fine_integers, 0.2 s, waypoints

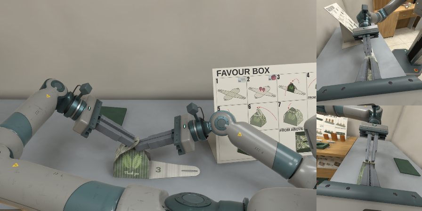R 527 441 94, -13 92 -37, 99 14 0, 2. L 522 471 116, 12 -81 -57, -99 -15 0, 12. Camera -381 216 862, 82 15 -55, 19 -98 2
52708,44148,9413,-13567,-15644,-9145,182,52212,47111,11556,17816,-15380,9285,1193

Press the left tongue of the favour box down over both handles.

52709,44155,9392,-13637,-15677,-9127,2982,52242,47005,11421,17914,-15297,9342,1195
